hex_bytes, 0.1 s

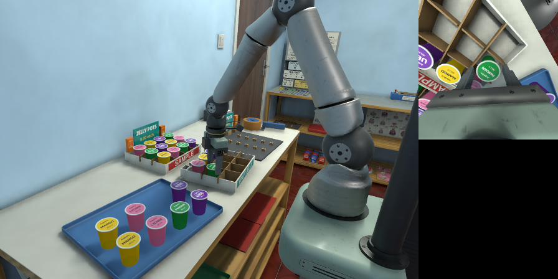R 34 433 875, 0 100 0, 36 0 -93, 64. Base. Camera 1262, 1 35 94, 100 -4 0

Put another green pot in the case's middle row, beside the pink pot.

8008008008008008005FB800800800
